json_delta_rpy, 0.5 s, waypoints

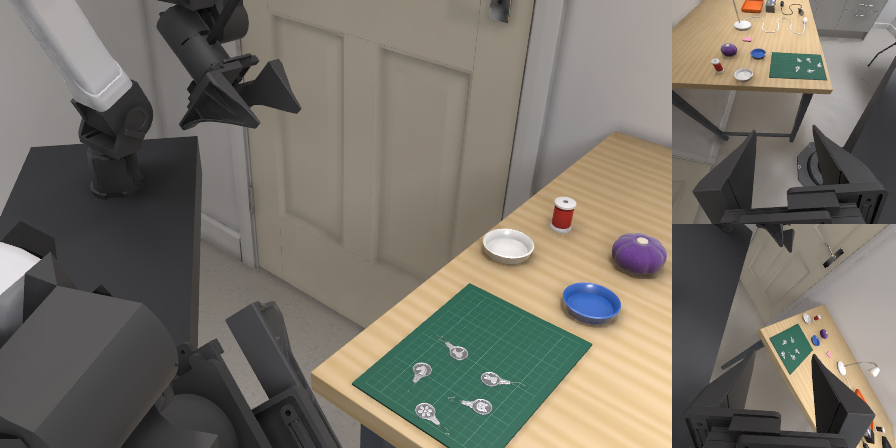R 211 -195 221, 41 77 -49, 81 -6 58, 75. L 272 276 164, 50 -62 -60, -71 -69 12, 75. Camera 236 -559 557, 11 82 -56, 99 -14 0

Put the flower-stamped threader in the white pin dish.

{"left": {"position": {"x": 5.2, "y": -14.2, "z": -1.8}, "rotation": {"roll": 3.7, "pitch": -5.6, "yaw": -5.5}, "grip": 0.97}}
